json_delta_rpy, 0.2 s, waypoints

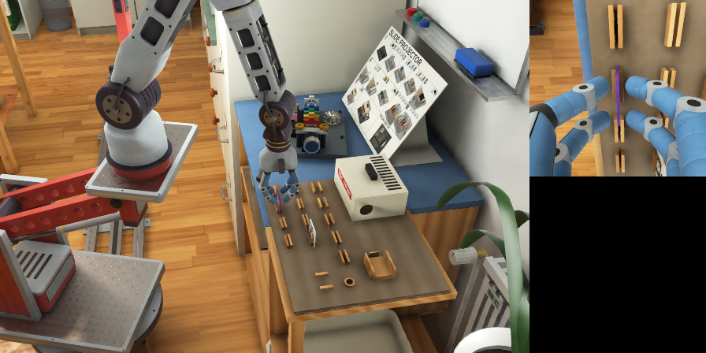R 666 -39 62, 1 0 -100, 94 33 1, 14, tips 19 -15 147, 18 15 147, -18 15 147, -18 -15 147. Base. Camera 821 -1081 924, -14 78 -61, 99 17 -1

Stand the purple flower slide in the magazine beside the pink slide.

{"arm": {"position": {"x": 0.2, "y": 0.2, "z": -0.5}, "rotation": {"roll": 0.0, "pitch": -0.1, "yaw": 0.0}, "grip": 0.09, "thumb": {"thumb_x": 0.0, "thumb_y": 2.0, "thumb_z": 0.0}, "index": {"index_x": 0.0, "index_y": -2.0, "index_z": 0.0}, "middle": {"middle_x": 0.0, "middle_y": -3.0, "middle_z": 0.0}, "ring": {"ring_x": 0.0, "ring_y": 2.0, "ring_z": 0.0}}}
